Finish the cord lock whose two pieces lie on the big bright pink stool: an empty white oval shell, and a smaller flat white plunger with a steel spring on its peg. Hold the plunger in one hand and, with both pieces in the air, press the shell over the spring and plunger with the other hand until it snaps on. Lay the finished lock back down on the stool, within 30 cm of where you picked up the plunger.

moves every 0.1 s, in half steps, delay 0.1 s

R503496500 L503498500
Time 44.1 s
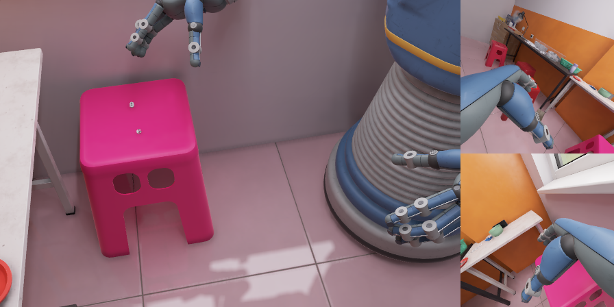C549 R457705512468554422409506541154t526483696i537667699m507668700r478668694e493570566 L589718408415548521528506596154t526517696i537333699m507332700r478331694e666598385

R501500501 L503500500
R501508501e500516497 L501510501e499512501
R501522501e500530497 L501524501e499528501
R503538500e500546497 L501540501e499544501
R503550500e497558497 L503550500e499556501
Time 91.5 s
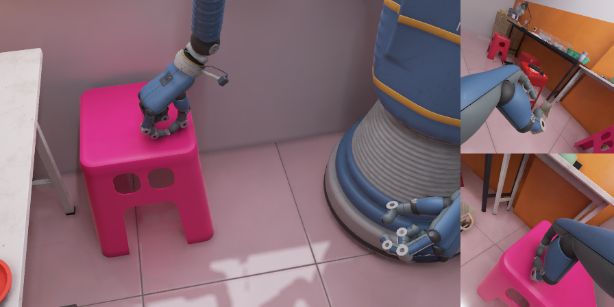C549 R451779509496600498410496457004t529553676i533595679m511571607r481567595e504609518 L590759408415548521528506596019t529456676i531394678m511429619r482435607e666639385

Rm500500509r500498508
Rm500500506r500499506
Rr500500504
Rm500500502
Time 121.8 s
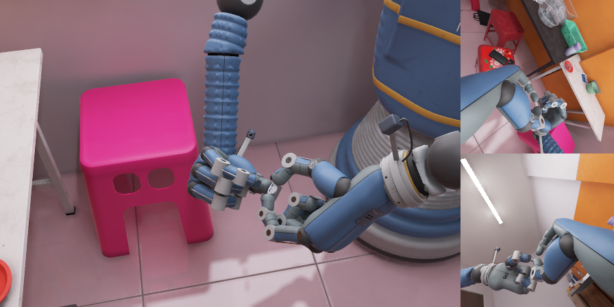C549 R513680382559458431428434478001t530556676i533595679m511570620r482565606e508661505 L515679381433535565539442572007t530450676i533405679m511429608r482434597e678605386

R510494494491512481500 L499490499
hold
hold
hold
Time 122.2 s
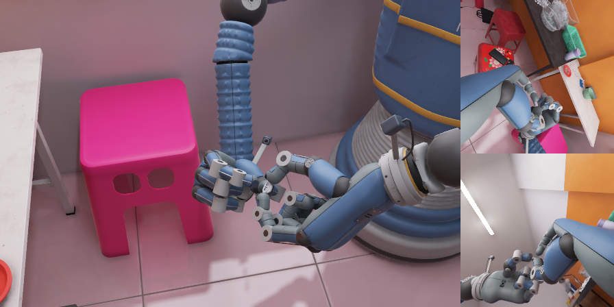C549 R513679381550449430420441486001t530556676i533595679m511570620r482565606e510664504 L514677380430533564538441572007t530450676i533405679m511429608r482434597e678604386

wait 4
L504496502
hold
hold
hold
R506494498
R507490493497498500500
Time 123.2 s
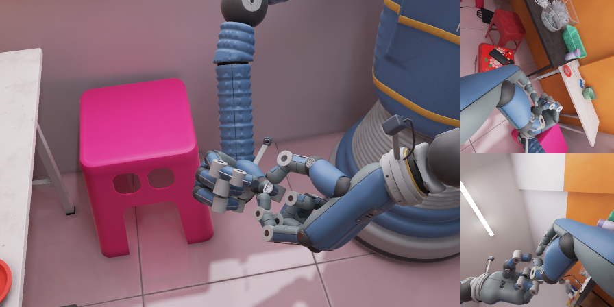C549 R513678381550449430421441486001t530556676i533595679m511570620r482565606e510664504 L514677380430533564538442572007t530450676i533405679m511429608r482434597e678604386

R510488491
R510488491497496500500
hold
R507492496
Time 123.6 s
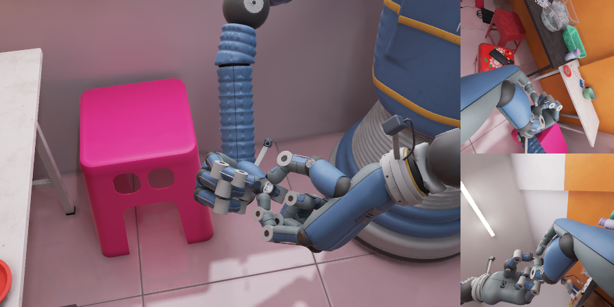C549 R514677379551448432421441486001t530556676i533595679m511570620r482565606e511664502 L514677380430533564538442572007t530450676i533405679m511429608r482434597e678604386

hold
hold
R503496500
hold
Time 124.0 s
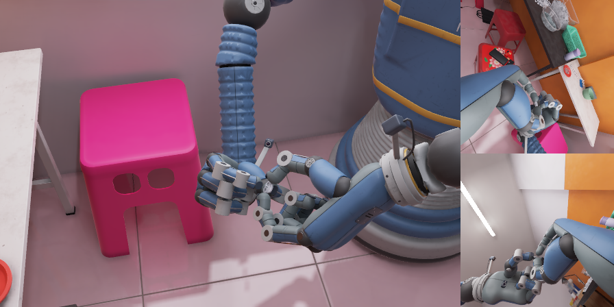C549 R514677379551448432421441485001t530556676i533595679m511570620r482565606e511664502 L514677380430533564538442572007t530450676i533405679m511429608r482434597e678604386

hold
Rt499505500i500495500
hold
Rt500505500i501495500
Rt500504500i501495500
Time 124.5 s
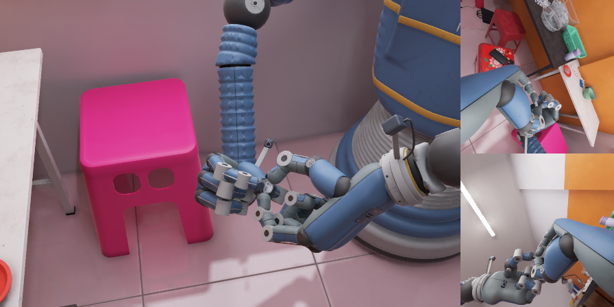C549 R514677379551448432421441485000t529561676i533590679m511570620r482565606e511664502 L514677380430533564538442572007t530450676i533405679m511429608r482434597e678604386

Rt500503500i500495500
Rt500504500i500496500
Rt500500499i500499499m500500499
Rt501502498i501497498m500500496r500500496
